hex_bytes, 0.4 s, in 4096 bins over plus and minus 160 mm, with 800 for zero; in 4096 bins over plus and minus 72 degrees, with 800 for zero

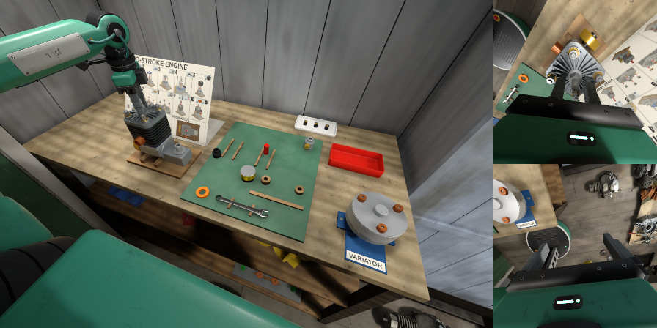R 520 294 82, 0 100 0, 93 0 -37, 110. L -329 331 560, 1 100 0, -19 0 98, 33. Base. Head 22 46. Camera 547, 0 73 69, 100 0 0

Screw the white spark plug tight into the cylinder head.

8008008008008008000008008008007FF7FF7FCFEF800800800800800
